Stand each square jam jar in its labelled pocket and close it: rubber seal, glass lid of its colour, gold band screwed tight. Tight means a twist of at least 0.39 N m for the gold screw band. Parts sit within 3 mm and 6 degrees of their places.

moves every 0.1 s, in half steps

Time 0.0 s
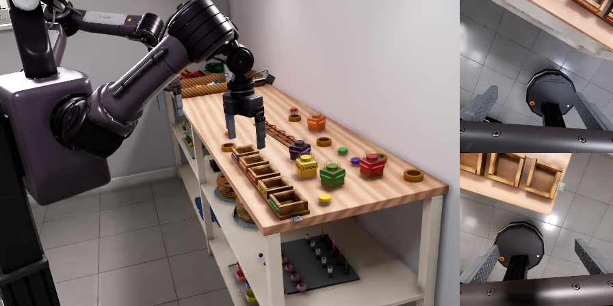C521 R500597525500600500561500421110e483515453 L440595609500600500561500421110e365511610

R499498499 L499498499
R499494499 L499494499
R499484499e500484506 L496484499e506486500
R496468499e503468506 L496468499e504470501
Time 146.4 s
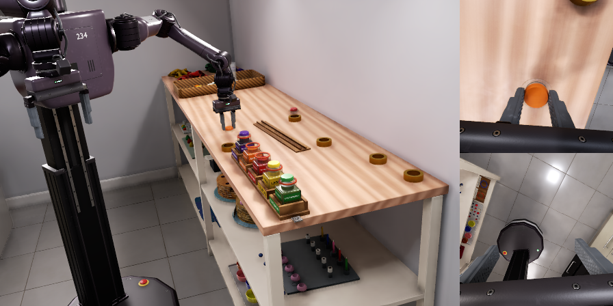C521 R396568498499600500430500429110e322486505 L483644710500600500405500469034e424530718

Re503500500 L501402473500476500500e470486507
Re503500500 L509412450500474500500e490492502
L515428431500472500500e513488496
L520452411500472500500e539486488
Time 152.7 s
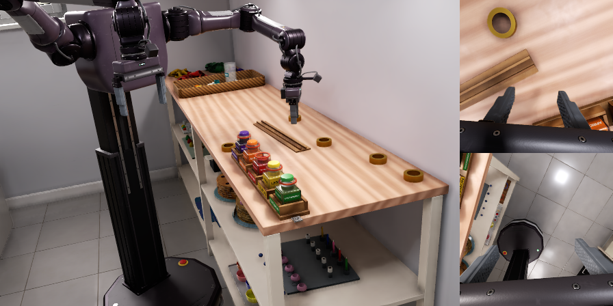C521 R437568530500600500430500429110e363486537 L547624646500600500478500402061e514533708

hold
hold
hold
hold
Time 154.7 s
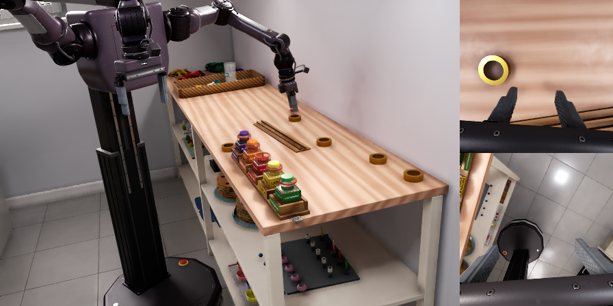C521 R438568530500600500430500429110e364486537 L557636727516599502513500401054e485526742

L510512602501488493500
L508514603503486491500
L508512600501486493500
L508512600501488493500
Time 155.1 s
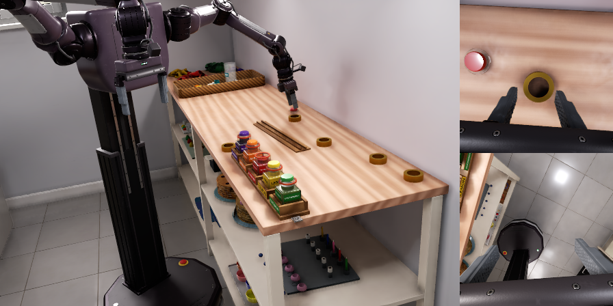C521 R438568530500600500430500429110e364486537 L559639750520598505523500403054e484526742

L508514600501488493500
L508514600503488494500
L508516589
L505516572
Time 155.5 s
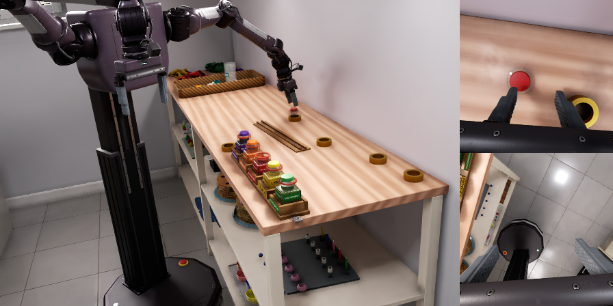C521 R438568530500600500430500429110e364486537 L561643771523597507530500405054e489530739

L502506541
L499498513
hold
hold
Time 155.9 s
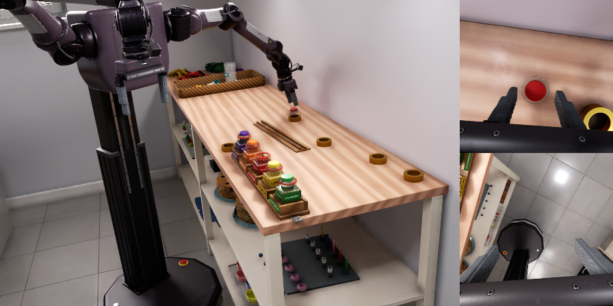C521 R438568530500600500430500429110e364486537 L562644777524597507529500404054e492531737

hold
hold
L499514501
L500526503
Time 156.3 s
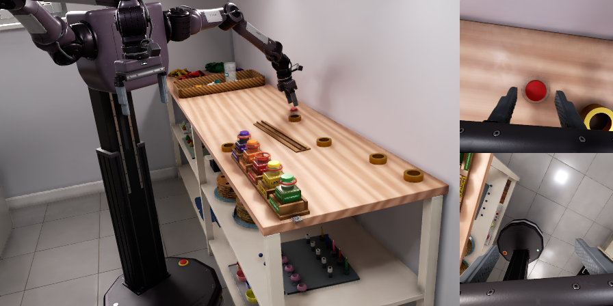C521 R438568530500600500430500429110e364486537 L562646777523597507530500404054e493532736

L500520500
L494512500
L497508500500500497500
L496510499
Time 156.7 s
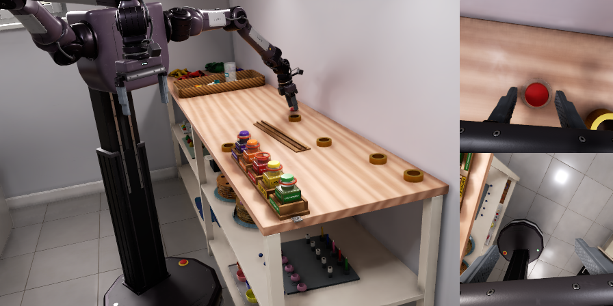C521 R438568530500600500430500429110e364486537 L563650777524597507529500404054e498534731

L494506497
L496500499
hold
L497498500500500500460
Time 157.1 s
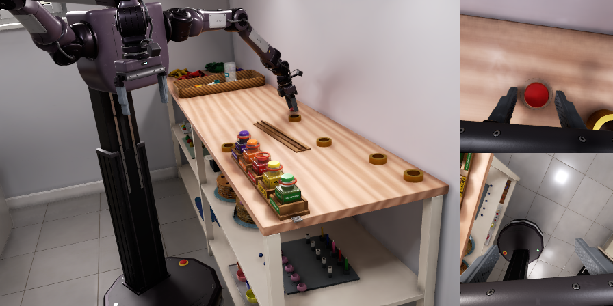C521 R438568530500600500430500429110e364486537 L562651777524597507529500404054e499535730

L496498499500500500460
L496496499500500500460
hold
hold
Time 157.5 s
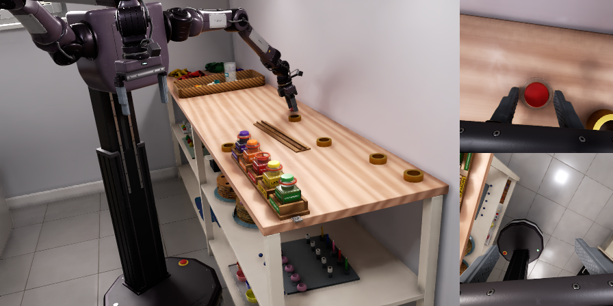C521 R438568530500600500430500429110e364486537 L562651777524597507529500404043e499535730

L497496500500500500460
L497496500500500500490
L497496500500500500490
L496496499500500500490
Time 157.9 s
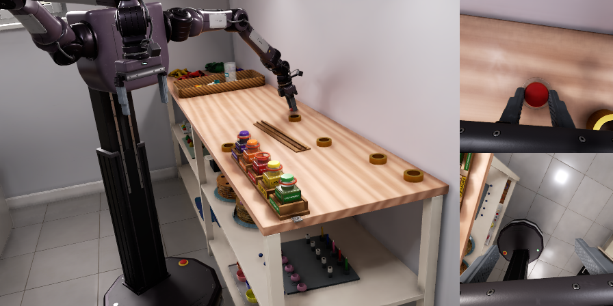C521 R438568530500600500430500429110e364486537 L562651777524597507529500404035e499535730

hold
hold
hold
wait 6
L497470497501498499500
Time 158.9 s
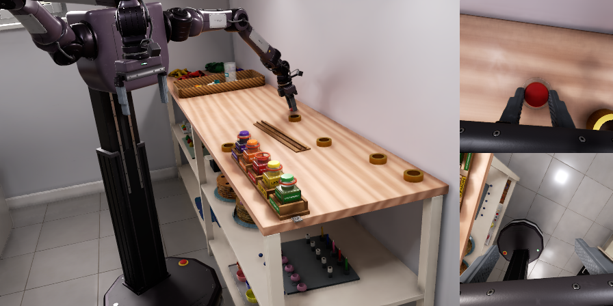C521 R438568530500600500430500429110e364486537 L562651777524597507529500404035e499535730

L496446490
Re504500499 L484440470499502501500e452458540
L478444445499508501500e456450530
L476452415500516500500
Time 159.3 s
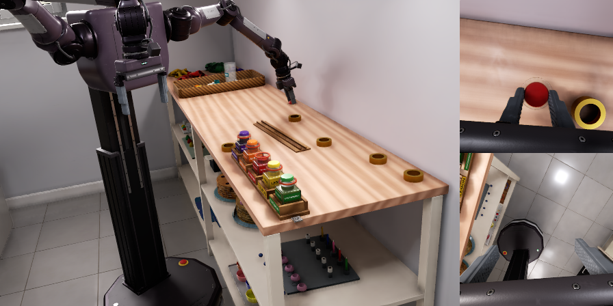C521 R437568531500600500430500429110e364486537 L560640771524597507528500404035e488525740

L476466398500526500500
L475478394499532501500
L475484394497532500500
L472488397499532499500
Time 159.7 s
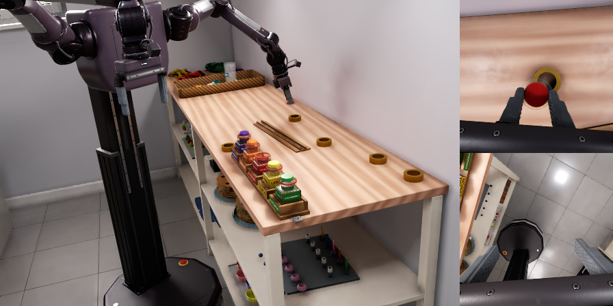C521 R438568530500600500430500429110e364486536 L555634748525597502506500400035e480517744

L471488398500534500500
L471486396500534500500
L472486394500534500500
L471488396499534501500
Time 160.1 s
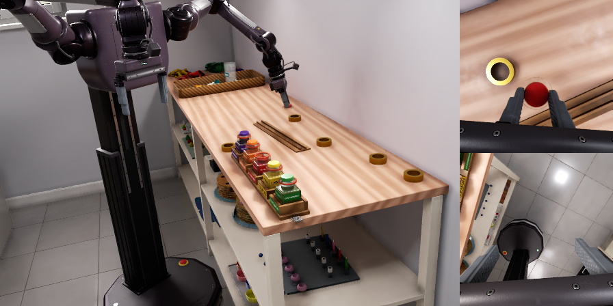C521 R438568530500600500430500429110e364486537 L549632725525597496480501402035e478514744

L471488396497534500500
L471486396499534499500
L472486397500532500500
L471486396500532500500
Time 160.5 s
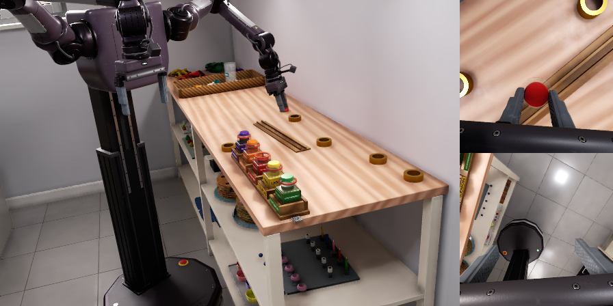C521 R438568530500600500430500429110e364486537 L543629702523597489456500410035e480514743

L469486397500534500500
L469488397499534501500e528526488
L469488397499534501500
L469486397500534500500
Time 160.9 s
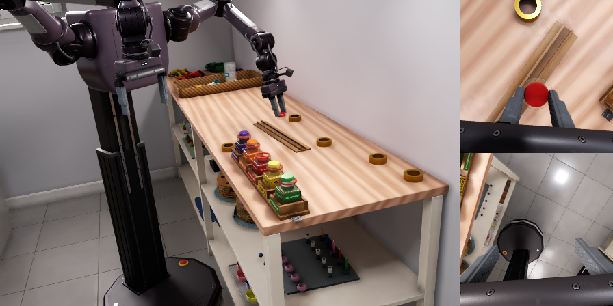C521 R438568530500600500430500429110e364486537 L537627679519597483434499425035e486518740

L471484396500532500500
L471486396499532499500
L469486397499534499500
L468486399500534500500
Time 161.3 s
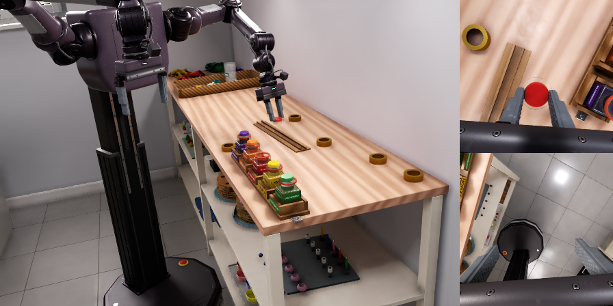C521 R438568530500600500430500429110e364486537 L531624655514597478417500444035e496526734

L471486398500532500500
L469488397500534500500
L469486397500534500500
L469486397500532500500
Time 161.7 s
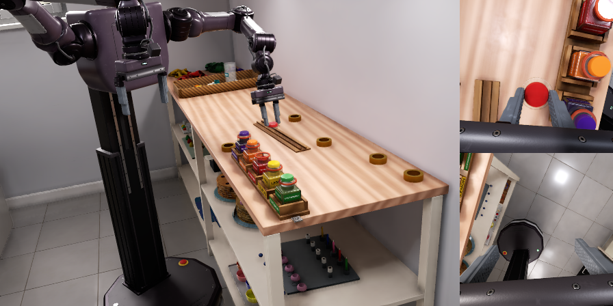C521 R438568530500600500430500429110e364486537 L525622633508597476405500467035e507536720

L468486399500532500500e547528412
L468486399499534499500
L471486398499534499500
L469490400500534500500
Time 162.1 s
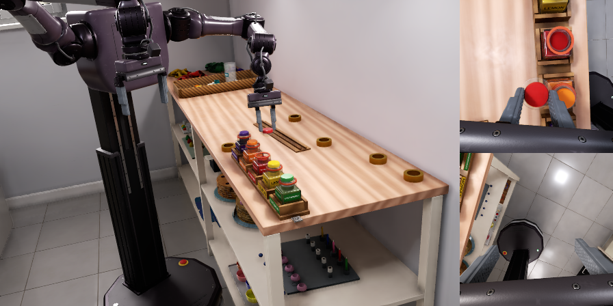C521 R438568530500600500430500429110e364486537 L519619610502597474400500493035e516542701

L469494400500534500500
L471508410500532500500
L477532430499528499500
L484540456497522500500
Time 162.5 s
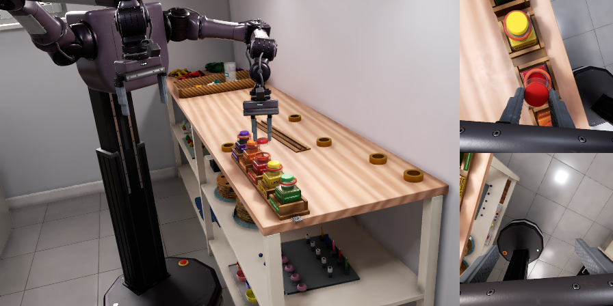C521 R437568530500600500430500429110e364486537 L513622590495597475402500517035e519547681

L493522485
hold
L499498504
hold
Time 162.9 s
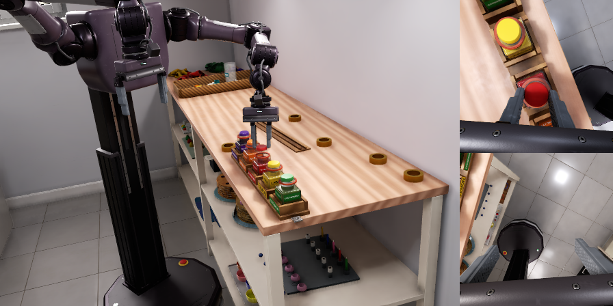C521 R437568530500600500430500429110e363486537 L512625588494596474402500522035e518548678

L500502503
L501508507501500499500
L502512510
L500512506
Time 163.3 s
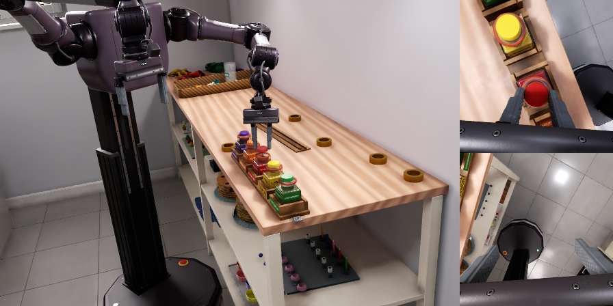C521 R437568530500600500430500429110e363486537 L513627588494597475402500522035e518549679

L499510504
L499508501
L499504501500500500526
hold
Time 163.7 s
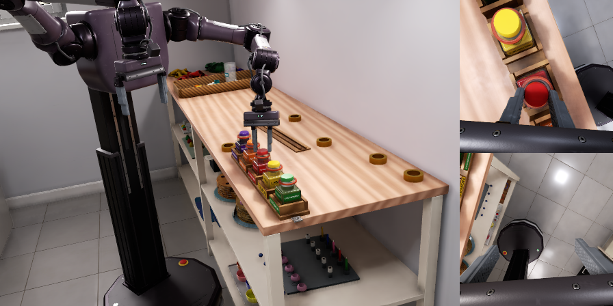C521 R437568530500600500430500429110e363486537 L513629589494597475402500522035e518550679

hold
L499498501
hold
hold
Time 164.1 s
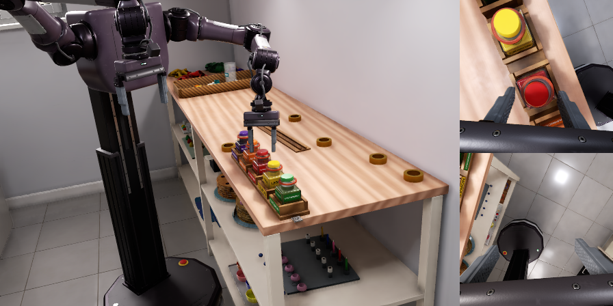C521 R437568530500600500430500429110e363486537 L513629589494597475402500522061e518550679

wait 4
L499500504
hold
L500500503
hold
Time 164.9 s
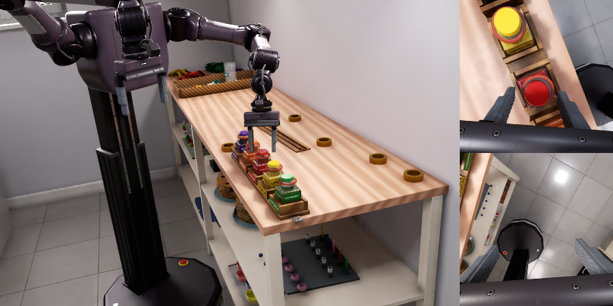C521 R437568530500600500430500429110e363486537 L513629589494597475402500522061e518550679

hold
L497502500514500497500e501492456
L497506500528500494500e501480419
L497506497532500493500e496474404
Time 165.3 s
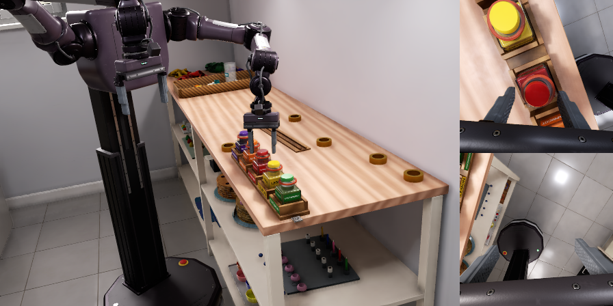C521 R438568530500600500430500429110e364486537 L513630589497599488402499522061e518547671

L497504497531504491500e491474410
L497500500520524494500e494464435
L499500504506544497500e500458469
L500500506500552500500e501456482
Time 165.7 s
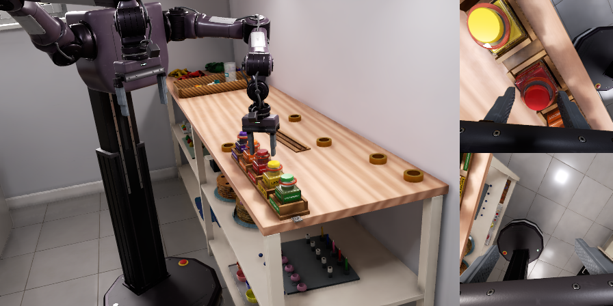C521 R437568530500600500430500429110e363486537 L513631588500600500410500543061e518540659

L499502504500552500500
L500508503500546500500
L499512501500536500500
L499508501500520500500
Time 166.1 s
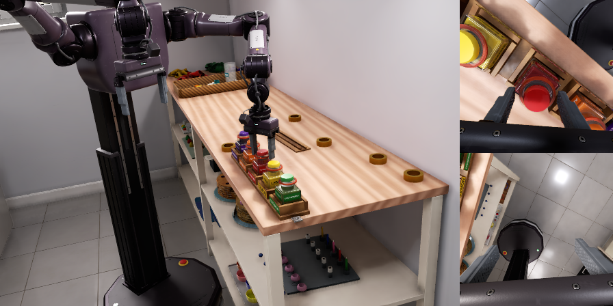C521 R437568530500600500430500429110e363486537 L513633589500600501428499569061e518536657

hold
hold
L497498503500500500490
hold
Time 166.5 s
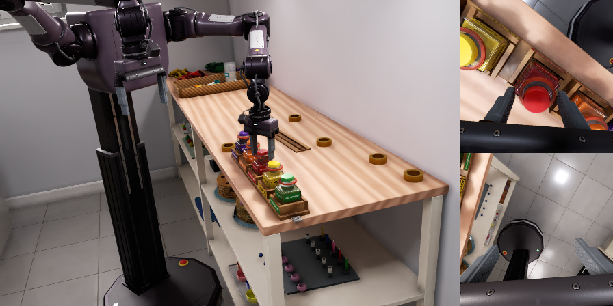C521 R437568530500600500430500429110e363486537 L513633589500600501429499570061e518536657

hold
hold
hold
hold
L499498501497500500510
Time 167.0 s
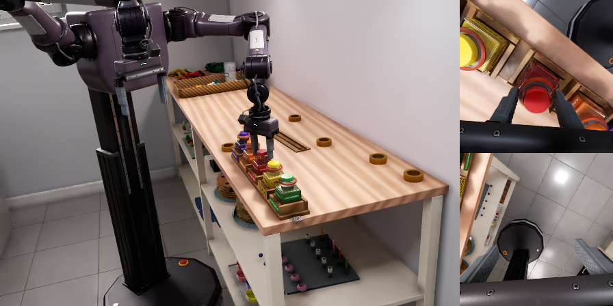C521 R437568530500600500430500429110e363486537 L513633589500600501428499570051e517536657

hold
L500498503500500500500
hold
hold
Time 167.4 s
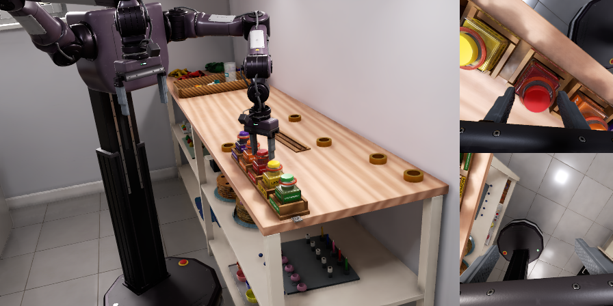C521 R437568530500600500430500429110e363486537 L513633589500600500428500570061e518536657

hold
hold
hold
L499474501e500486497
L500450506500498500515e503464500
